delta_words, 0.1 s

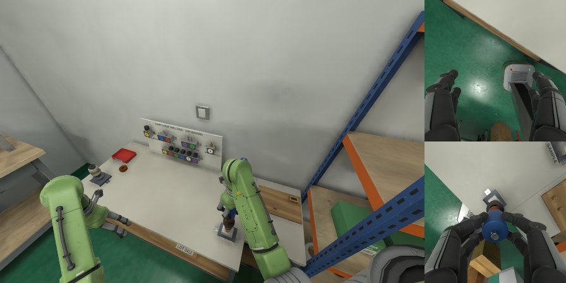R 79 627 316, 0 100 0, 85 0 53, 22, tips 19 -19 146, 18 19 146, -18 20 147, -18 -21 146. L -394 606 231, 0 100 0, 99 0 12, 126, tips 18 74 147, 18 -74 147, -18 -74 147, -18 74 147. Base. Camera 857, 0 62 78, 100 0 0

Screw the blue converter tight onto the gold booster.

R down 6 close 14t500514495i501481493m501480492r501519493 L right 0 tipaway 0 B500500500
